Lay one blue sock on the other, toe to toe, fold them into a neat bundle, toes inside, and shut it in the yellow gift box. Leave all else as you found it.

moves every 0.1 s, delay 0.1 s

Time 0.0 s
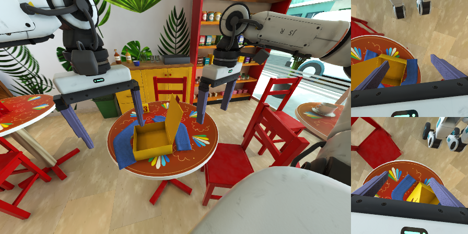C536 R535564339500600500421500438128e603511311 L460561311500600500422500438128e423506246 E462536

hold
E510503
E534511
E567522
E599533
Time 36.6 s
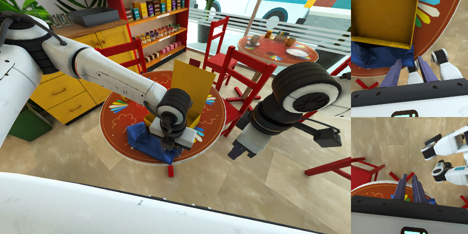C552 R550597286500600500427500431018e621538264 L497615294495600502593506463050e431524311 E509552

L500528505500504500500e505514502
L500521502e503510502
L500513500
L500507500500500499487
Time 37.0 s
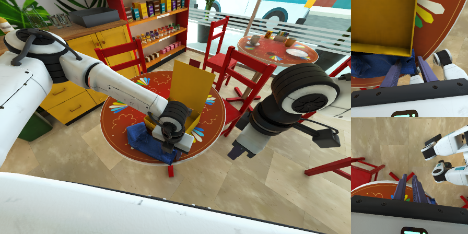C552 R550598286500600500427500431018e621539264 L497626296495600502591505459050e433530312 E509552

hold
L498503501500500500474
L496503502
L495504502499500499474
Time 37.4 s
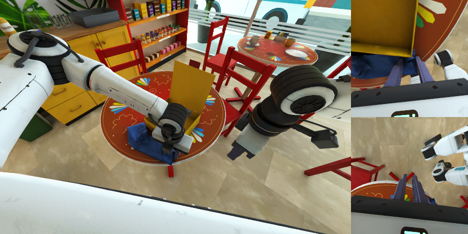C552 R550598286500600500427500431018e621539264 L496626297495600503591506459025e432531312 E509552

L494504501
L494505501499500499493
L493505502500500500493
L492505503
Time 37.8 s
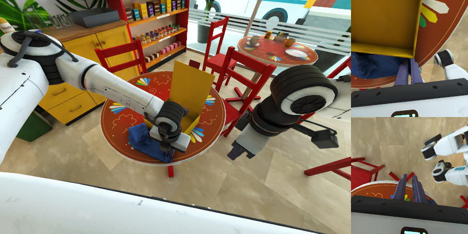C551 R550598286500600500427500431018e621539264 L494626298496600503591505459007e429531312 E509552

L492505503
L493505502
hold
L496505501
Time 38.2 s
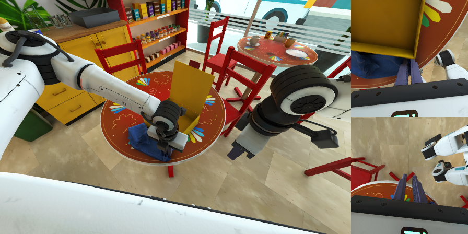C551 R550598286500600500427500431018e621539264 L493626298496600503591505459007e428530312 E509552

hold
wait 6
L495501501499500500500
L494496501499501499500
L493486502498502497500
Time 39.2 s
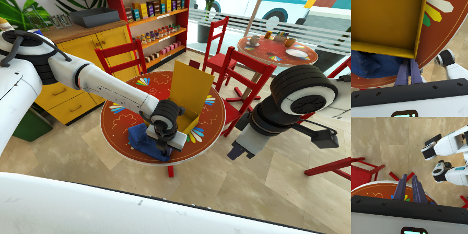C552 R550598286500600500427500431018e621539263 L491626298497600502591504458007e425530311 E509552

L492477503497504496500
L489471505496505494500
L484469507496506493500
L479469509496507493500
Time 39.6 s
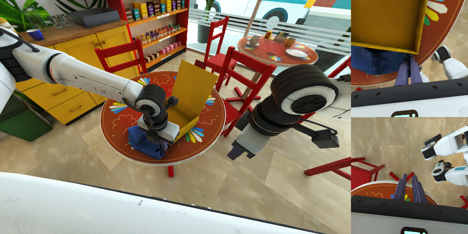C552 R550598286500600500427500431018e621539263 L488616300504600497588495453007e416527308 E509552

L475471511495508493500
L472475513494508492500
L469480515494508492500
L468486518494508492500
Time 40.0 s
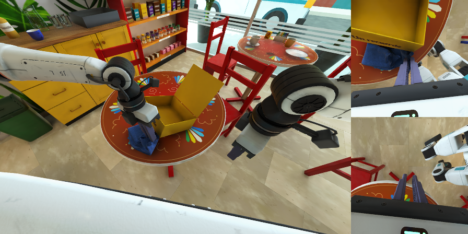C552 R550598286500600500427500431018e621539263 L476604305515598489581481444006e396525297 E509552

L470491521494508493500
L472499525493509493500
L473506527493509492500
L476513526493509492500
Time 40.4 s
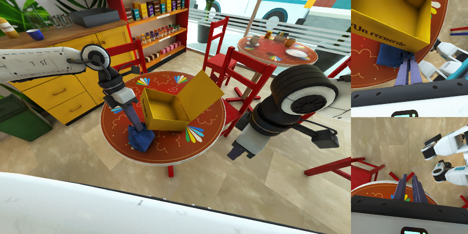C552 R550598286500600500427500431018e621539263 L462602316526593475569464437006e385530288 E509552

L480519524493509493500
L486523520493509494500
L490524515493508494500
L493524510494507495500e515512513
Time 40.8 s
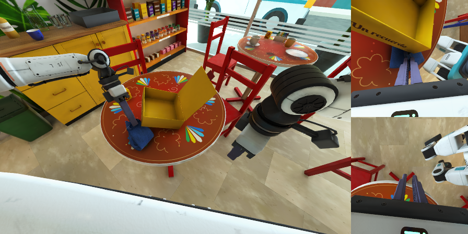C552 R550598286500600500427500431018e621539263 L455609324531587463558452434006e388534291 E509552

L495524508495506496500e516511513
L496518506497504497500
L497512503498503498500
L499505501
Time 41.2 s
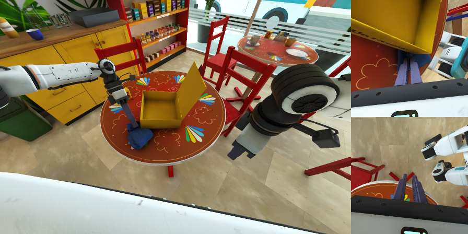C552 R550598286500600500427500431018e621538264 L453618327533582453549443434006e395540297 E509552

hold
hold
hold
hold
hold
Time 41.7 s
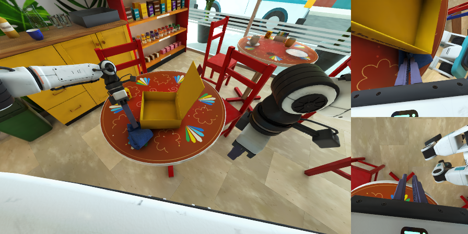C552 R550598286500600500427500431018e621538264 L453619327532582453549443434006e395540297 E509552

hold
hold
L500500500500500499500
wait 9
R490499504500497500500
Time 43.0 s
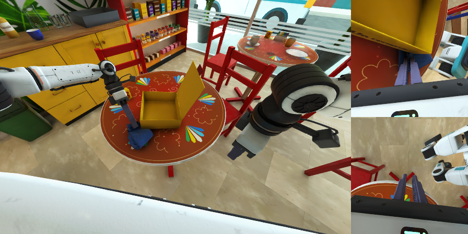C552 R550598286500600500427500431018e621538264 L453619327533582453548443434006e395540297 E509552

R479499510500493500507
R464498517500487500500
R452496522500483500512e456495540
R446496525500481500500e450493539
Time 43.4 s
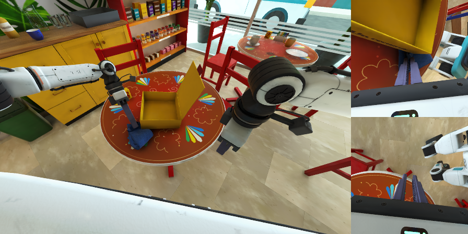C552 R538597291500600499438500422018e613539272 L453619327533582453548443434006e395540297 E509552

R445496527500480500518
R446498529501479500500
R448500532501478501507
R451502537501477501500
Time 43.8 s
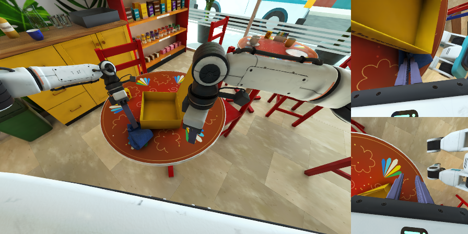C552 R512596305501600499468499405043e584536289 L453619327533582453548443434006e395541297 E509552

R454503540501476501507
R456505542501475501500
R459506542501476501500
R466506535501484501500
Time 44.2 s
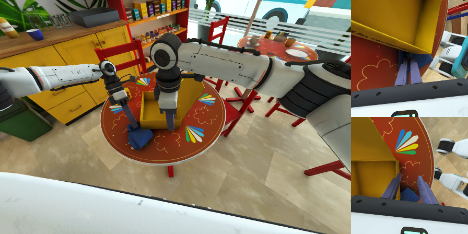C552 R495597320501600499500499400050e567536293 L453619327533582453548443434006e395541297 E509552

R474505524502493501500
R486503513502498501500
hold
hold
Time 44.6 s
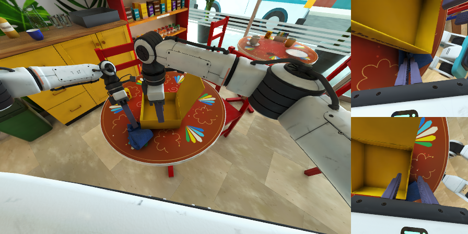C552 R486599329501600499511499401050e551537293 L453619327533582453548443434006e395541297 E509552

hold
hold
hold
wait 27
R500508501500500500497
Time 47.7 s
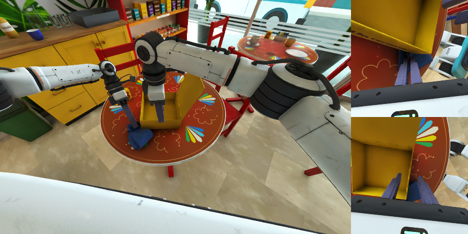C552 R486599329500600500511500401050e551537293 L453619327533582453548443434006e395541297 E509552

R500517501
R500529501500500501500e502512500
R500537501501500501497
R501533500
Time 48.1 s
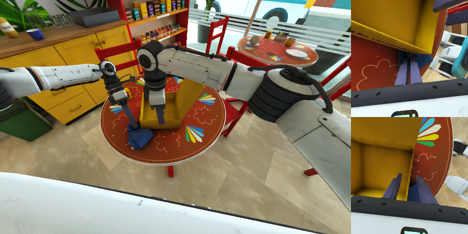C552 R486606329500600500511500401047e551539293 L453619327533582453548443434006e395540297 E509552

R500522500500500500497
R500511500
R500504500500500500497
hold
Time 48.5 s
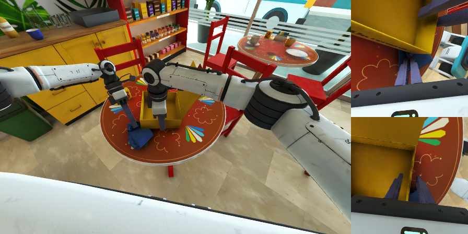C552 R486616329500600500511500401038e551545292 L453618327533582453548443434006e395540297 E509552

R500500500500500500497
hold
R500500500500500500497
hold
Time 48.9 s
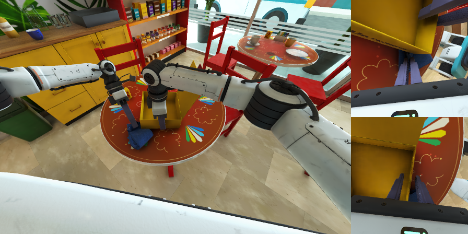C552 R486616329500600500511500401035e551545292 L453618327533582453548443434006e395540297 E509552

R500500500500500500497
hold
R500500500500500500497
hold
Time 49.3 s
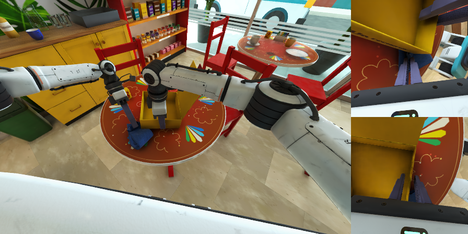C552 R486616329500600500511500401029e551545292 L453618327533582453548443434006e395540297 E509552

R500500500500500500497
hold
R500500500500500500497
hold
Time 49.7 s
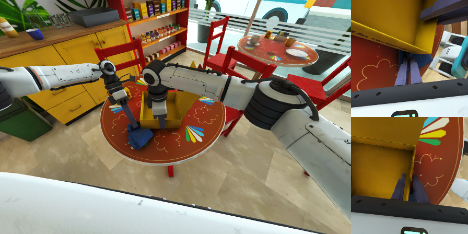C552 R486616329500600500511500401020e551545292 L453618327533582453548443434006e395540297 E509552

R500500500500500500497
hold
R500500500500500500497
hold
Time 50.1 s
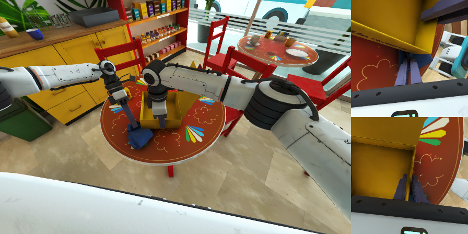C552 R486616329500600500511500401017e551545292 L453618327533582453548443434006e395540297 E509552

R500500500500500500497
hold
R500500500500500500497
hold
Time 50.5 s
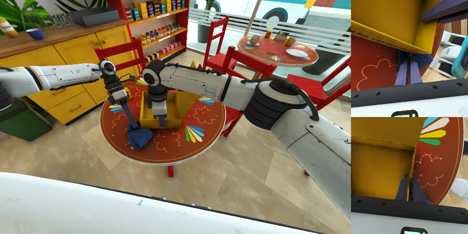C552 R486616329500600500511500401005e551545292 L453618327533582453548443434006e395540297 E509552

R500500500500500500497
hold
R500499500
R500497501
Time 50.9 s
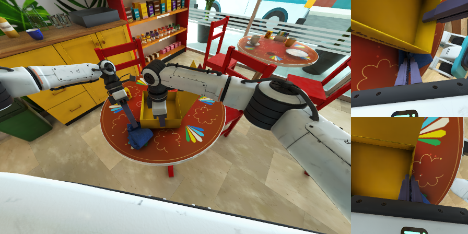C552 R486616329500600500511500401003e551545292 L453618327533582453548443434006e395540297 E509552

R501495501
R502492502501500500507
R504489503
R504489504
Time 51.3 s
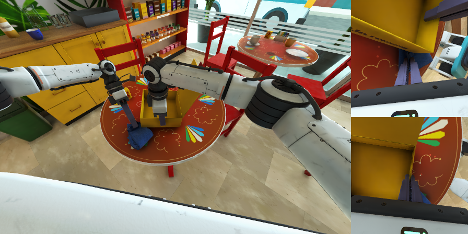C552 R487613330500600500511500401003e552543292 L453618327533582453548443434006e395540297 E509552

R503492503
R501495502
hold
hold
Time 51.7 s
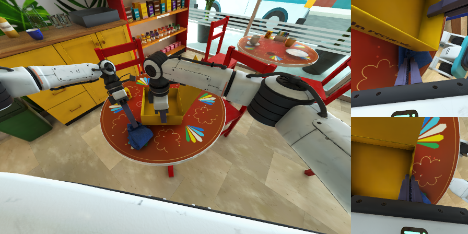C552 R488611331500600500510500401003e552542292 L453618327533582453548443434006e395540297 E509552

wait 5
R502499500501499500500
R504499500
R507499501500497500500
R510499502500496500500
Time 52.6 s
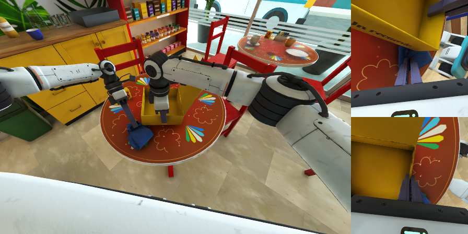C552 R488611331500600501512501401003e554542293 L453618327533582453548443434006e395540297 E509552

R512498502500496500500
R513498501500496500500 L498501501500500501500
R512498501500496499500
R510498501500497499507
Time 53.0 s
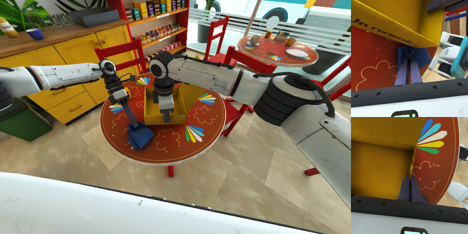C552 R492611331499600500517501401004e558543293 L454618327534581453547442434007e395540297 E509552

hold
hold
R506498501500499499507
hold
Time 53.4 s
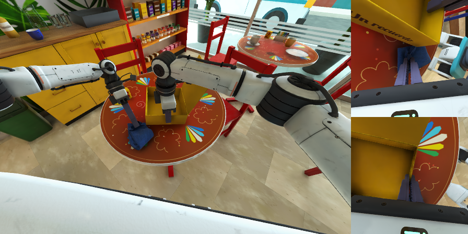C552 R493611331499600500518500402004e558543293 L455618327535581453547441434007e395540297 E509552

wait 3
R506498501500500499504
R507497501
R508497501500501500500
R509496501500503501500
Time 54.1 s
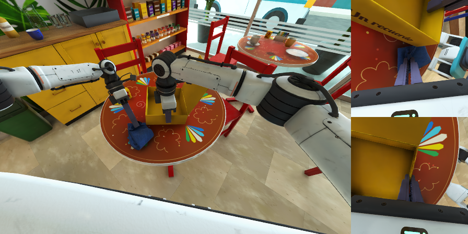C552 R493611331498600500517500402004e559543293 L455617327535581453546441434007e395540297 E509552

R510496501500504502504
R510496501500503502500
R510496501500503502500
R510495502500504502500
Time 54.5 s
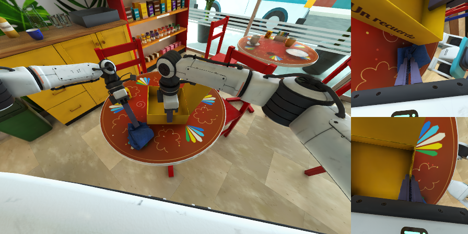C552 R494610331495600500512501401003e563543293 L455617328535581453546441434006e395540297 E509552

R511495502500504502500
R511495502500504502500
R511494503500504502500
R512493504500504502500e514496499
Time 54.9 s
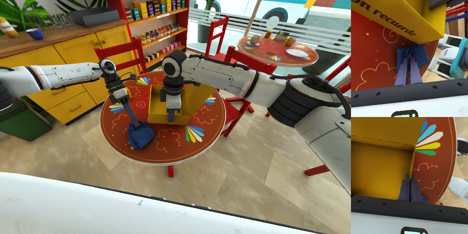C552 R496610331491600500506500400003e566544292 L456617328536581453546441434006e395540297 E509552

R513493504500504502500e515495499
R513493504501503502500
R510494504501502502500
R511494505501503501500
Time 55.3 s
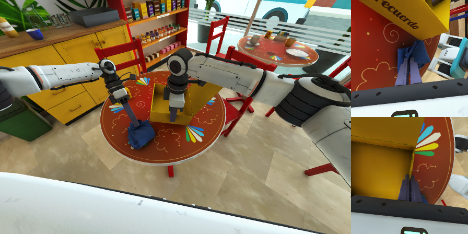C552 R498609331489599499503500400003e569543292 L455617328536581453546441434005e395540297 E509552

R512494505
R512493505501502501500 L491506498500500504490
R509493504
R508495503
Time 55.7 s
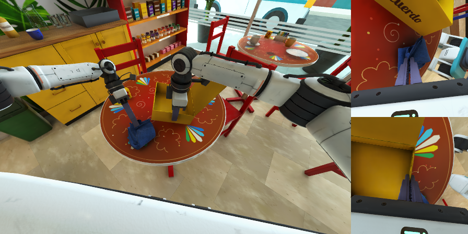C552 R500608331488599499502500400003e572543292 L455617328535581454547442434005e395540297 E509552

L493504499499501503500
R506496504
hold
hold
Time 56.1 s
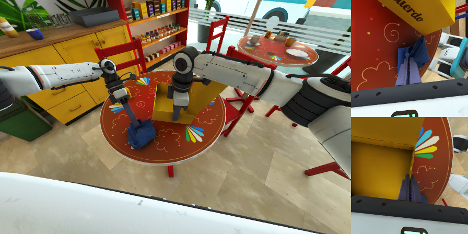C552 R500608331488599499502499400003e572543292 L455617328535581453547442434004e395540297 E509552

hold
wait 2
R503498505501500499500 L493504498
R499501507501497498500
R494505510502494495500 L494503499500500502500
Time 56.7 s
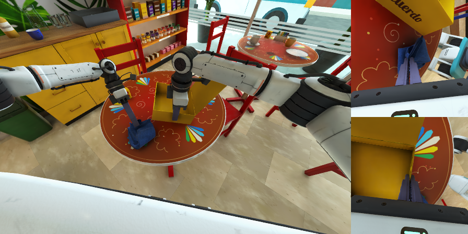C552 R499608332489599499505499400003e570543292 L455617328534581453547442434004e395540297 E509552

R490510512503491493500 L496502500500500501500
R489512512503488491500 L498501500
R491512511503488490500 L500499501499501500500
R492512510504489490500 L502498502
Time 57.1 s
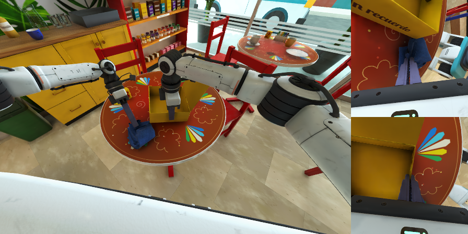C552 R495613337502600500521500402003e555543293 L454618328534581453547442434004e395540298 E509552

R493512509504490491500 L503498502
R495511505503492494500 L504498502
R498508503502495497500 L505496504
R500504502 L505493504
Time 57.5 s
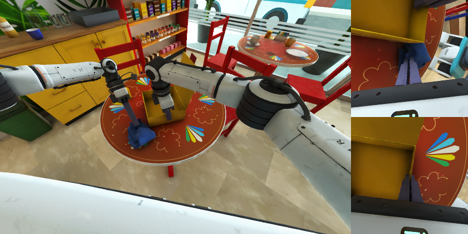C552 R493618339510599504532500405003e546543291 L455617329534581452547441434004e397540298 E509552

R500502500 L505491504
L506491505
L507491505
L506491504
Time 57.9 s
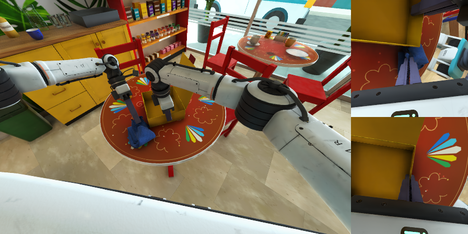C552 R493618339510599504532501405003e546544291 L458613331534581452547442434004e399539300 E509552

L505491504
L504492503
L503494503
hold
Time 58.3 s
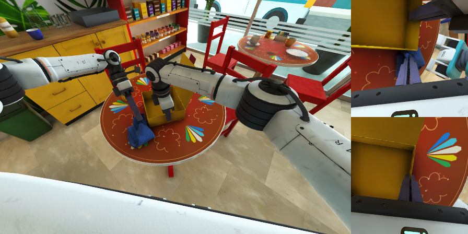C552 R493618339510599504532501405003e546544291 L460611332534581452547442434004e400538301 E509552

hold
hold
R503498499500501499490 L498500499500498499500
R505495497500504501500 L496502497500496499500
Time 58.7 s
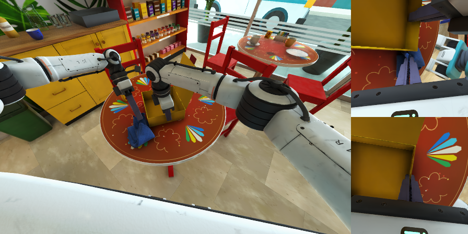C552 R493618339509599504532501405003e546544291 L460610332534581452547442434004e401538301 E509552

R507490495499508505500 L493505495500494500500
R507486494498511509500 L491508494500493501500
R507485494498512511500 L490510493500492501500
R505486493498512511500e533497501 L490511492500491500500
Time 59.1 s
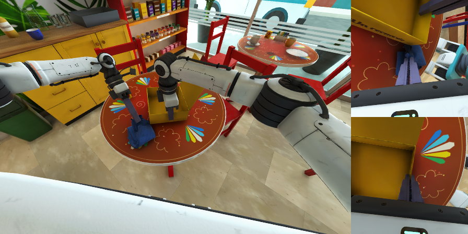C552 R496614337500600501519501402003e555544293 L457613330538581456553442438004e396539298 E509552

R505489494499511509500 L492510493500491500500
R505490495500508507500 L493508494500493500500
R507493498500505505500 L495505496500496501500
R509495501500503503500
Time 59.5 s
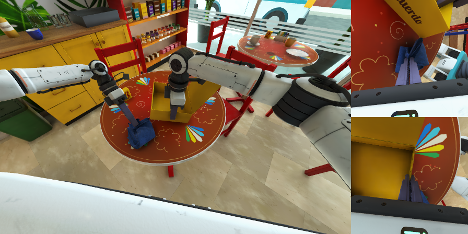C552 R498609334486599500505500400003e569543292 L454616328544581461560442445004e388540292 E509552

R511496503
R513495504
R514495505
R515494506501501500500
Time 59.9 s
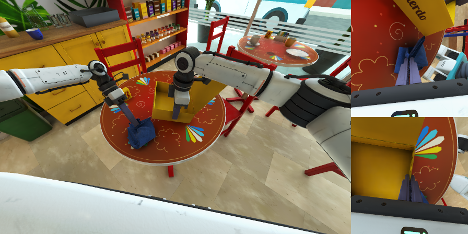C552 R500608334485599499505500400003e572544292 L455616328545581462559441445004e388540292 E509552

R516494506 L492505498
R517494507
R518494507
R519493508
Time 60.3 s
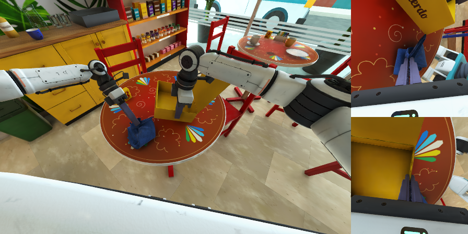C552 R503607334485599498506499400003e575543291 L456615328546580462558440445004e388540292 E509552

R519493508502503500500
R518494507
hold
hold
